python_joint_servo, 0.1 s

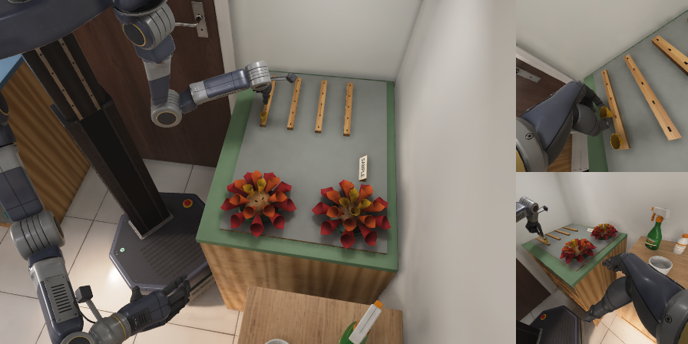R joints 17 44 -11 45 65 -104 -47, 501 -123 174, -55 42 -72, 52 85 10, 96, tips 15 -12 123, 21 106 124, 4 106 125, -13 107 122, -28 104 102. L joints 21 -2 38 103 -35 -92 75, 139 526 89, 0 0 -100, 74 -67 0, 8, tips 15 -29 124, 15 -62 125, 6 -43 72, -10 -40 64, -21 -39 58. Torso joints 698. Base. Camera 899 -103 1066, -45 34 -83, 65 76 -5
right.servo_j([0.289, 0.772, -0.196, 0.786, 1.141, -1.816, -0.816])
right.gripper.move(0.096)
right.move_thumb(0.015, -0.012, 0.123)
right.move_index(0.021, 0.106, 0.124)
right.move_middle(0.004, 0.106, 0.125)
right.move_ring(-0.013, 0.107, 0.122)
right.move_little(-0.028, 0.104, 0.102)
left.servo_j([0.360, -0.032, 0.672, 1.791, -0.614, -1.608, 1.304])
left.gripper.move(0.008)
left.move_thumb(0.015, -0.029, 0.124)
left.move_index(0.015, -0.062, 0.125)
left.move_middle(0.006, -0.043, 0.072)
left.move_ring(-0.010, -0.040, 0.064)
left.move_little(-0.021, -0.039, 0.058)
torso.move(0.698)
base.move(0.000, 0.000, 0.000)

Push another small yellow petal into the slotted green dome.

right.servo_j([0.289, 0.772, -0.196, 0.787, 1.141, -1.816, -0.816])
left.servo_j([0.351, -0.081, 0.659, 1.896, -0.535, -1.598, 1.245])
left.gripper.move(0.000)
left.move_thumb(0.016, -0.039, 0.122)
left.move_index(0.016, -0.055, 0.123)
left.move_middle(0.006, -0.043, 0.069)
left.move_ring(-0.010, -0.040, 0.061)
left.move_little(-0.020, -0.040, 0.055)
